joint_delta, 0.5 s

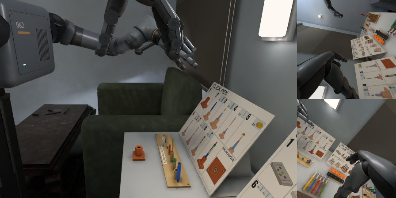R joints 15 75 17 132 74 -96 40, 482 -333 444, 0 0 -100, 100 0 0, 96, tips 17 -13 122, 29 106 123, 6 107 125, -18 107 121. L joints 55 53 -52 117 36 -43 -1, 640 11 376, 71 -4 -71, -23 93 -28, 71, tips 17 13 122, 29 -105 124, 6 -44 75, -13 -41 67. Torso joints 667. Base. Camera 503 -678 466, 0 95 -30, 100 1 3

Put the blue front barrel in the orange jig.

L464514503572696317725501t500500500i500500500m500500500r500500500 B500500500
